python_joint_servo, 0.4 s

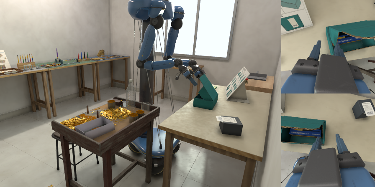R joints -11 -26 127 -9 -57 -6, 430 -177 198, 71 1 -70, 23 -95 22, 50. L joints -18 -21 116 -2 -50 -1, 448 102 156, 68 -19 -70, -32 -95 -5, 47. Torso joints 789. Base. Camera 845 -1704 596, -50 81 -30, 85 52 2
right.servo_j([-0.193, -0.447, 2.212, -0.157, -0.990, -0.098])
right.gripper.move(0.050)
left.servo_j([-0.319, -0.359, 2.023, -0.042, -0.873, -0.011])
left.gripper.move(0.047)
torso.move(0.789)
base.move(0.000, 0.000, 0.000)

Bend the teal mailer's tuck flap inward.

right.servo_j([-0.506, -0.411, 2.321, -0.361, -1.273, -0.347])
left.servo_j([-0.067, -0.207, 1.895, 0.446, -1.180, -0.871])
left.gripper.move(0.090)
